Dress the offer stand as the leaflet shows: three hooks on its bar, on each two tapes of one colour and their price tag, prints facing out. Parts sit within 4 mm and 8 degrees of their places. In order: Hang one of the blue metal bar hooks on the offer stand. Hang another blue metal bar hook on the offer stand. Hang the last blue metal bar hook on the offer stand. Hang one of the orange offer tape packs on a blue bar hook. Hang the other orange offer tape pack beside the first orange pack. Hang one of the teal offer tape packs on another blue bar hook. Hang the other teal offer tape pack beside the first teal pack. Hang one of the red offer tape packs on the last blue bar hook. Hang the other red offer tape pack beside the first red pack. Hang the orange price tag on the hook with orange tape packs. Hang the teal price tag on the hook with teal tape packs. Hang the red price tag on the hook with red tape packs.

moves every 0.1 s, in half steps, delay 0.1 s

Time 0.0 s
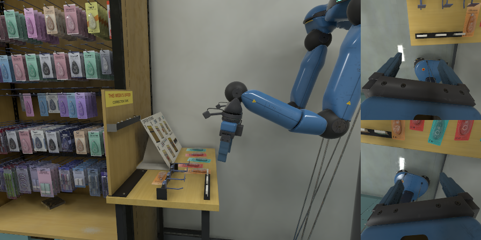C509 R568566515487599491484507599094e650534511 L538566424486599508537498593094e621535408

hold
B502502501
B506507503
B512513505
B517519507
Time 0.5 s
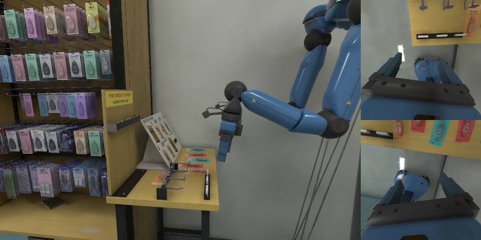C509 R566566513487599491484507598094e649534510 L537565423486599508536498593094e620535407

B522525510
B526531512
B530535514
B533537515
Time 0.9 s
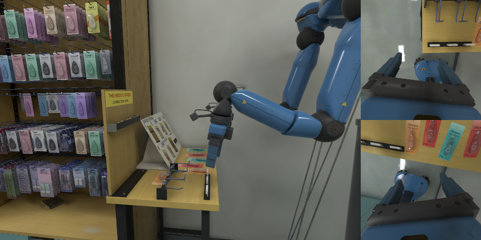C509 R550566501488599491481507598094e635534502 L524566409486599507533498594094e609535398

B534538515
B534539515
B533539515
B532537515
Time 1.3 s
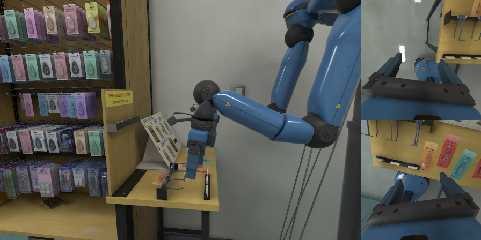C509 R529566483488599490476507597094e614534488 L506566390485599507529498596094e593535383

B530535514
B527531512
B523526510
B518519508
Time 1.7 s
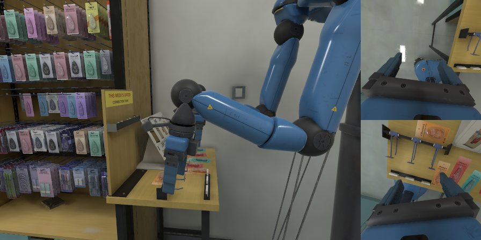C509 R511566466489599490472507596094e595534474 L492566372485599507525497597094e578535368

B512513506
B506507503
hold
hold
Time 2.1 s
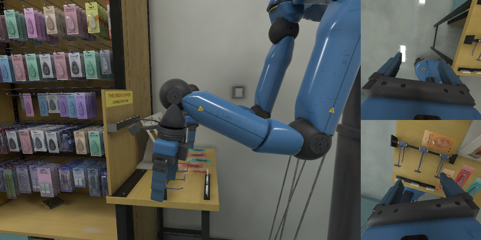C509 R504566460489599490471507595094e587534468 L488566366485599506524497597094e572535362

hold
R500500500 L500500500
hold
hold
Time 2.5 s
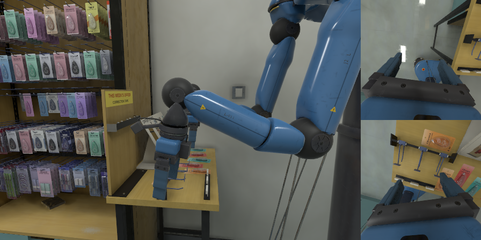C509 R505566461489599489471507595094e587534468 L488566367485599506524498597094e573535362

hold
hold
hold
R505498517499504504500 L502498504499506502500
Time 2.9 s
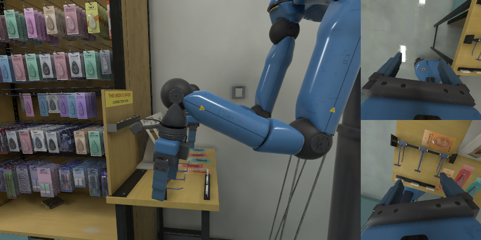C509 R505566460489599489471507595094e587534468 L488566367485599506524498597094e572535362

R510496536498508506500 L499500507499512502500
R518492560497512510500 L500500513496520502500
R524492580498516516489 L501498518495530503500
R526490592497518520500 L501498524492540507500
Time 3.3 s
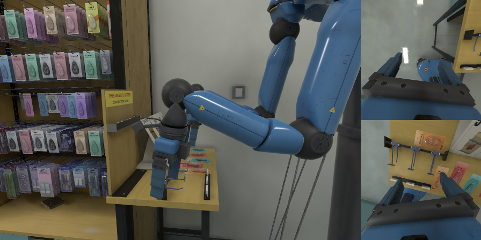C509 R507565468484598489476507597094e592535470 L488566368484599506532499595094e573535363

R529488599497518523475 L500498528489548507500
R527488601499518524500 L500498533487558507500
R526488602500518526464 L498498534487568507500
R526488602503518525500 L500498536484578508500
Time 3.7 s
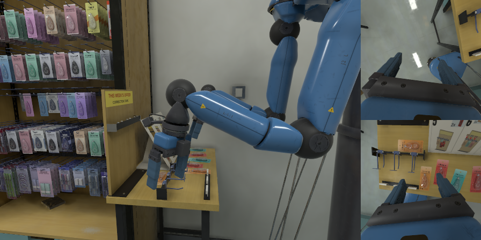C509 R514563490466593490489506599077e604537471 L488566374481598504564509576094e574535364

R527488601505520522489 L500498538481584511497
R527488601505522519500 L499498537479588511500
R527490601506522518500 L500498536477592510491
R524492585506520512500 L501498534475592509500
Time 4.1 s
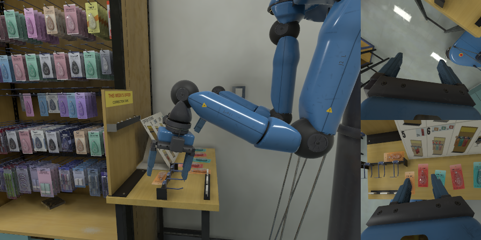C509 R520560512449586498503503600052e610537468 L488565383477597503595522521091e576536365

R519492566505516507500 L500498533474590510495
R512494543505510504500 L499498530474590510500
R507498523503506502500 L498498529473590509495
R504498511 L499498527471590508500
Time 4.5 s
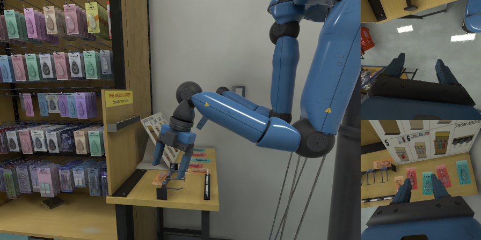C509 R525559528443582508515501599052e610537468 L488565391471596502578525443075e577536367

R501498506 L499498527470590509496
L499498527470590509500
L499498527467590510495
L500498526465588508500
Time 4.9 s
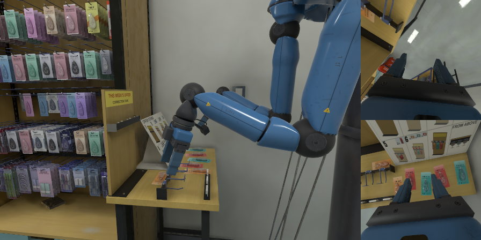C509 R525558529443582509515500599052e610537469 L488565397465594502520510403066e578536368

L500500526465588508495
L499498527464588510500
L500498526463586509495
L500498526463586509500
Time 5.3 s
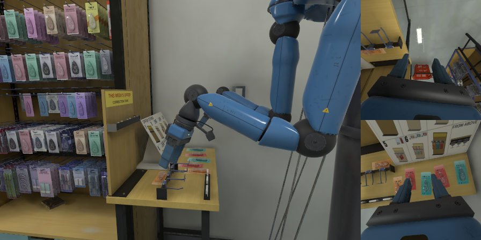C509 R525558529443582509515500599052e610537469 L488564403460592502455482413056e580536368

L499498527460586509495
L499498527460586509500
L499498530460586509495
L499498530457584509500
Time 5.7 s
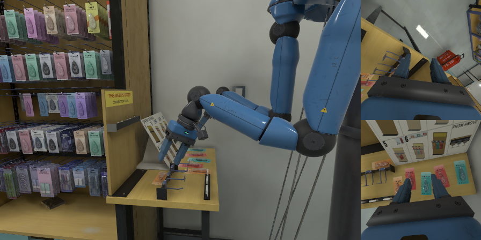C509 R525558529443582509515500599052e610537469 L488564409455589503415458467046e580536369

L499498530457584509494
L499498530457584509500
L500498533454584510500
L500498538454584510500
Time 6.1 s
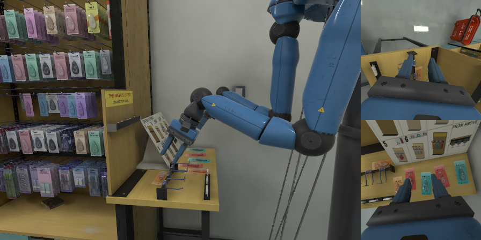C509 R525558529443582509515500599052e610537469 L487564416450587504421453538040e580536370

L499496540456582511500
L500496538456576511500
L501498537461566510500
L500498523478538505500
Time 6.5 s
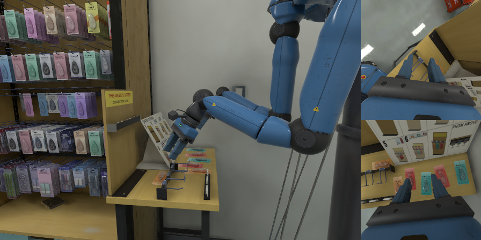C509 R525558529443582509515500599052e610537469 L488563424446584506464471588040e580536373

L499498507494512501500
L500500500500502500500
L501500498
L502500501497504500500
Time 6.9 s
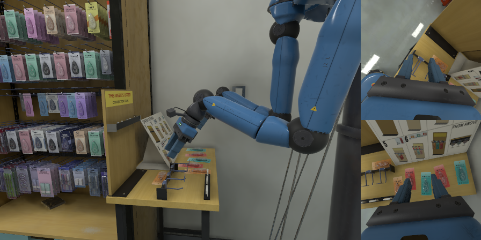C509 R525558529443582509515500599052e610537469 L488563426445584507474476594040e579535373

L502498514488522503500
L502498527478538505500
L499498530475542506500
L499498527478536505500
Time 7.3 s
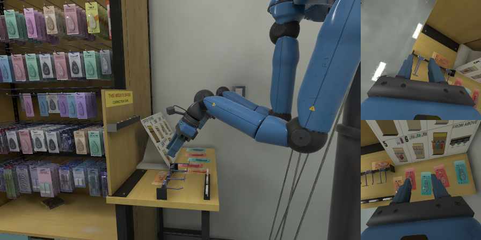C509 R525558529443582509515500599052e610537469 L488563430445583508494487599040e579535374

L499498520483526505500
L500500513489520504500
L502500507493512502500
L502500504497506500500
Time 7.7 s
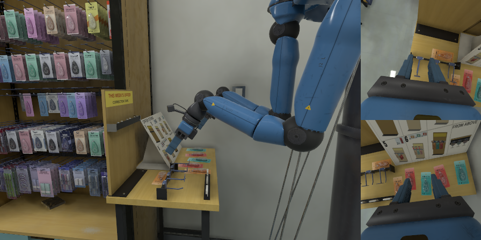C509 R525559529443582509515500599052e610537469 L488563434443582509514499599040e578535376

hold
L500498500500502500500
hold
L500500500
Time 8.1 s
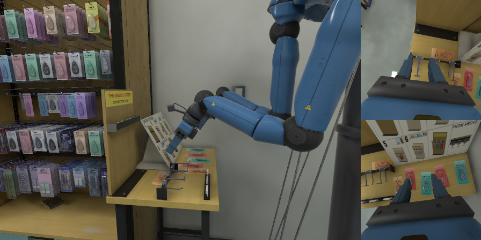C509 R525558529443582509515500599052e610537469 L488563435443582509516500599040e578535376

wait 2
L500500500
R502508501e501508498 L500508500e499508502
R500524500e501524498 L500522500e499524502
R501538498e501538498 L500538500e500538500
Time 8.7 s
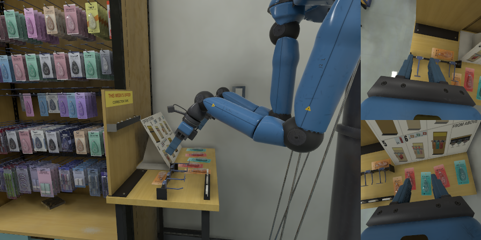C509 R525560529443582509515500599052e610538469 L488564435443582510516500599040e578535376

R500548500e502542497 L500548500e500542500
R500550500e502540497 L500550500e501542498
R500544500e502540497 L501544498e500540500
R500540500e501540498 L501540498e500540500
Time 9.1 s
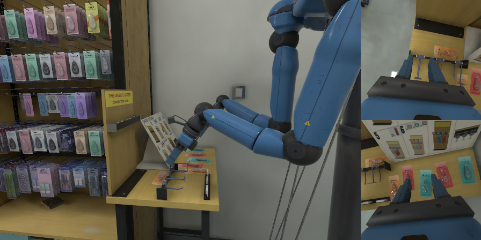C509 R525571529443582509515500599052e610547468 L488575435443582510516500599040e578544376

R500538500e500540500 L500538500e499540502
R500538500e500540500 L500538500e499540502
R500534500e500540500 L500536500e499540502
R500524500e498540503 L500526500e498540503
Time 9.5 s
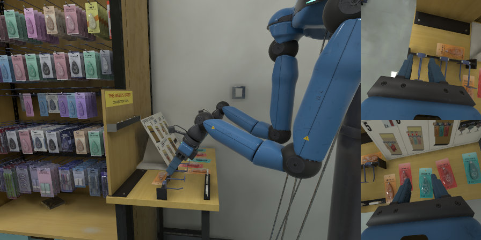C509 R525580529443582509515500599052e610555468 L488584435443582509516500599040e578553376

R500510500 L500510500
hold
hold
hold
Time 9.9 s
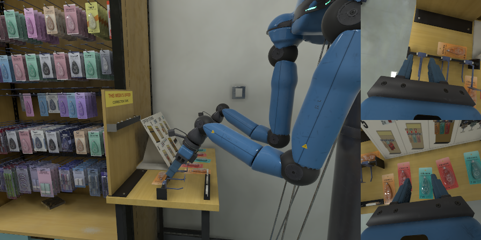C509 R525582529443582509515500599052e610561469 L488586435443582510516499599040e578558376

hold
L500514503498498499500
L501528506497498500491
L501532506
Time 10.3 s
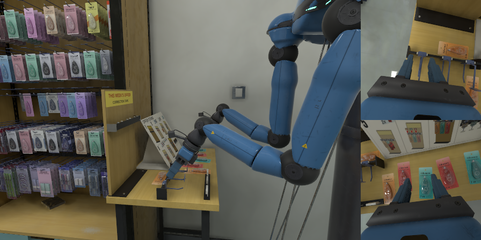C509 R525582529443582509515500599052e610560468 L488588435444582508515500599040e578558376

L502532504500500500485
L502524501
R500500500 L502514501
L500508500
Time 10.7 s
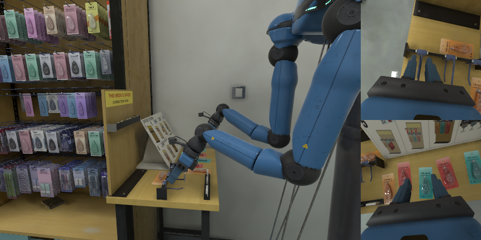C509 R525582529443582509515500599052e610560468 L488594436443582508515501599025e578558376

L500504500
hold
L500500500500500500475
hold
hold
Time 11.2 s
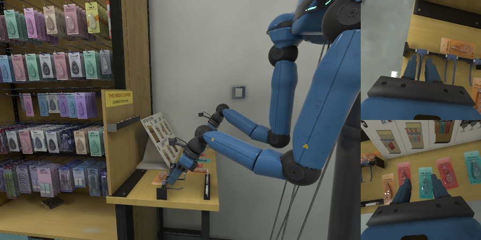C509 R525582529443582509515500599052e610560469 L488595436443582508515501599025e578558376

hold
hold
hold
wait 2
L500484500
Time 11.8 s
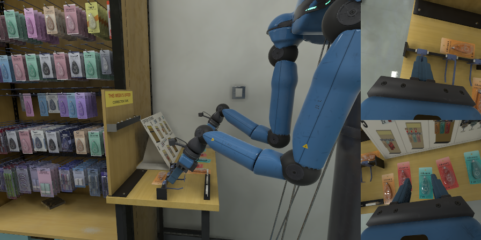C509 R525582529443582509515500599052e610560469 L488595436443582508515501599003e578558376

L500468500
L500454500
L500444500
L499428502
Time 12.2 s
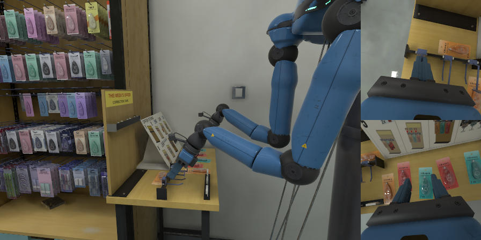C509 R525582529443582509515500599052e610560469 L488589436443582508515501599003e578558377

L494412501
L482406504
L469406506
L458410508500500497500
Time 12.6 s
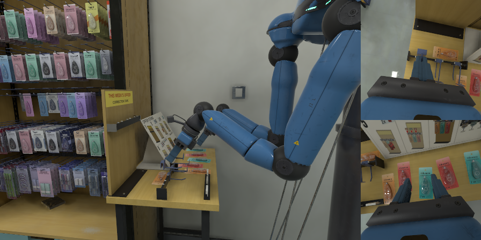C509 R525582529443582509515500599052e610560469 L486571436443582508515500599003e572556381

L450414509
L445416508
L445414508
L444414509500500500500
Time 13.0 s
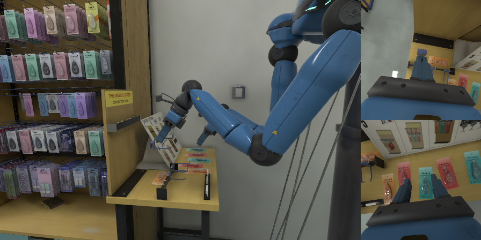C509 R525582529443582509515500599052e610560468 L476551438444583508515500599003e559549391

L444418509
L439424510500500497500
L434432509
L440454508
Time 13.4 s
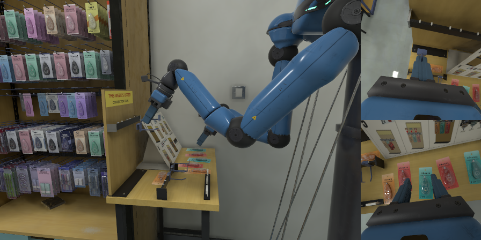C509 R525582529443582509515500599052e610560468 L463533440445583508515501599003e543536399

L448476507
L465488506
L483492502
L492496501
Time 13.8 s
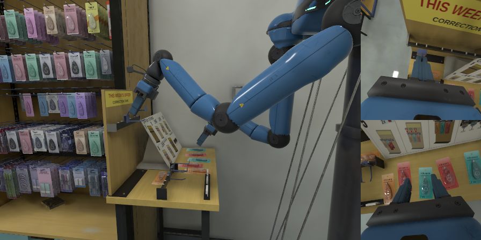C509 R525582529443582509515500599052e610560468 L451527442446584508515501599003e535527402

L497498500
hold
hold
L500500500
hold
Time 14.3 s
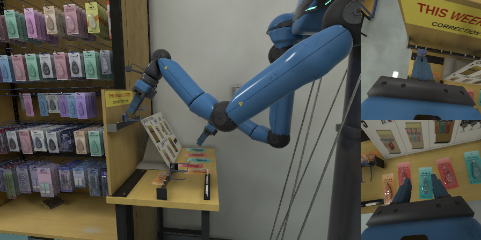C509 R525582529443582509515500599052e610560469 L450526442446584508515500599003e534526402

hold
L486500499
L473502499500500503500
L476508501
L486516502
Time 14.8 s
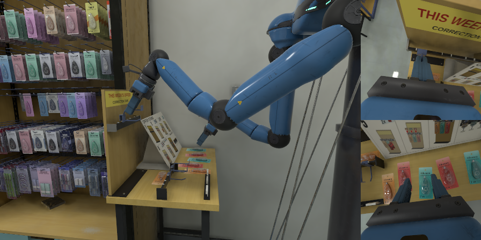C509 R525582529443582509515500599052e610560469 L447526442445583508515500599003e533525402

L494520501
L500522500
L500520500
L501518498
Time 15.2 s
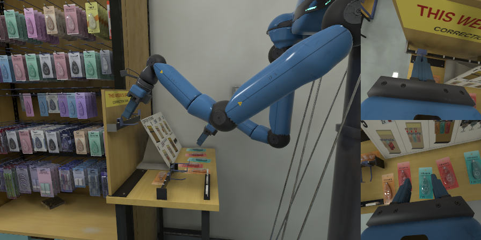C509 R525582529443582509515500599052e610560469 L445531443445583508515500599003e533526401

L501512498
L500506500
hold
hold
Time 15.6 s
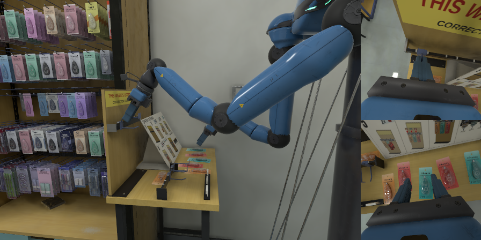C509 R525582529443582509515500599052e610560469 L445534443445583508515500599003e534528400

L500498500500500500537
hold
hold
hold
hold
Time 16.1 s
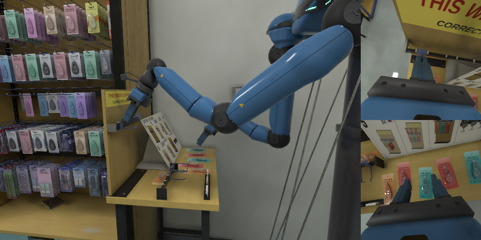C509 R525582529443582509515500599052e610560469 L445534443445583508515500599009e534527401

hold
hold
hold
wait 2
L518498496
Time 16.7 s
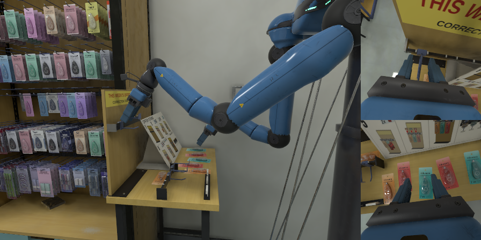C509 R525582529443582509515500599052e610560469 L445534443445583508515500599040e534527401

L539498495
L565500495
L585506496
L592524506
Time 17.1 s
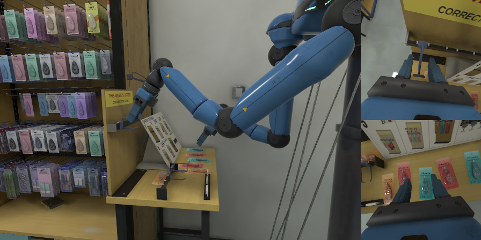C509 R525582529443582509515500599052e610560469 L453534442445583508515500599040e539532400

L586546520
L578562531500500500500
L571570539
L569572539500500500500
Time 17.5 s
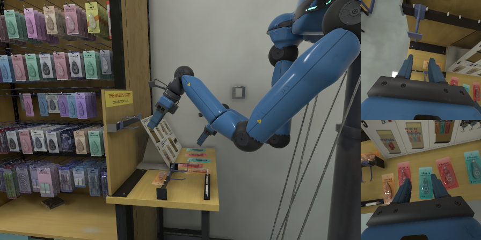C509 R525582529443582509515500599052e610560469 L472542445444583509515500599040e552543398

L567574538
L561578533502500501500
L555584528
L539592521
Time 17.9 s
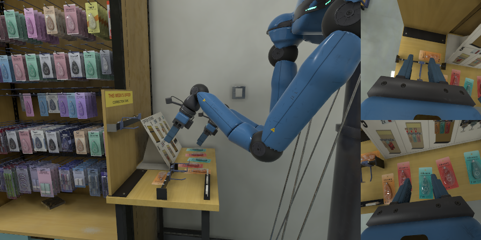C509 R525582529443582509515500599052e610560469 L487559453444582509515500599040e565550395

L523596513
L511586506
L504566501
L501542498
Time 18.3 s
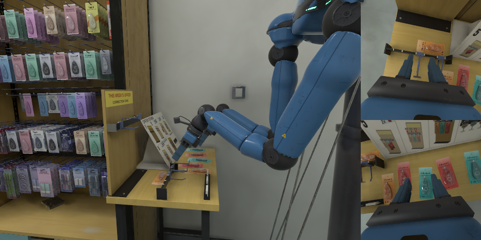C509 R525582529443582509515500599052e610560469 L493577457444582509515500599040e572553390

L501524498
L500510500
L500504500
L500502500
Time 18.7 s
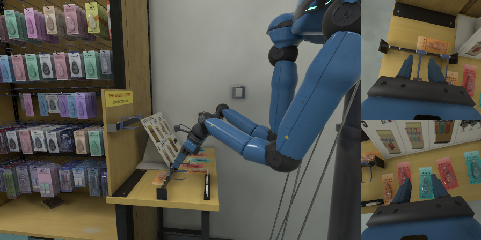C509 R525582529443582509515500599052e610560468 L493586457444582509515500599040e573554389

hold
hold
L500498500
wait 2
L494512501
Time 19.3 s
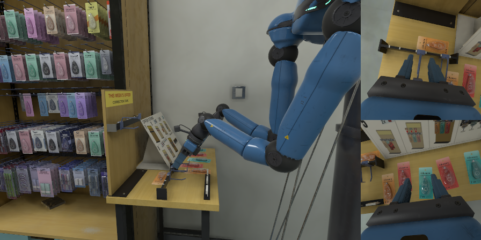C509 R525582529443582509515500599052e610560469 L493586457444582509515500599040e573554389

L490524503499500502490
L490530503
L494530501500500500485
L497522500
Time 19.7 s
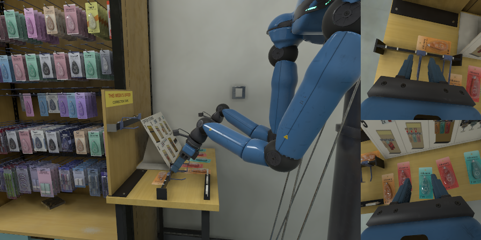C509 R525582529443582509515500599052e610560469 L491591457443582508515500599040e573554389

L500514500500500500495
L500506500
L501504498
hold
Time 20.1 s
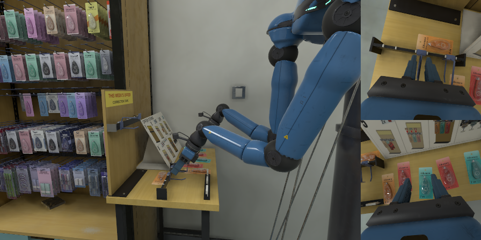C509 R525582529443582509515500599052e610560469 L491594457443582509515500599024e573554389

hold
L500498500500500500476
hold
hold
